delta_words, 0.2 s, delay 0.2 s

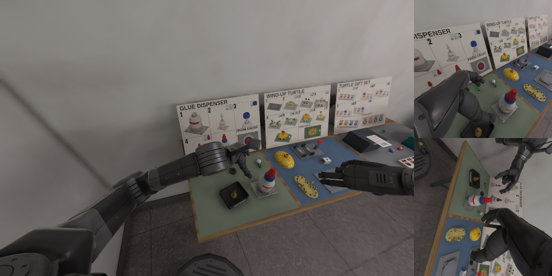R 411 394 221, 27 83 49, -94 11 32, 80, tips 15 -1 124, 24 94 125, 7 94 125, -10 40 66, -21 39 59. L 141 413 309, 58 81 -4, -7 0 -100, 79, tips 15 0 124, 24 -94 125, 6 -94 125, -10 -40 66, -22 -39 59. Base. Camera 581, -1 67 74, 100 2 0

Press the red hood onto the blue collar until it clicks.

R right 0 close 1t500500500i500500500m500500500r500500500l500501499 L left 32 up 14 away 2 tipaway 0 close 1t500500500i500500500m500500500r500500500l500500500 B500500500
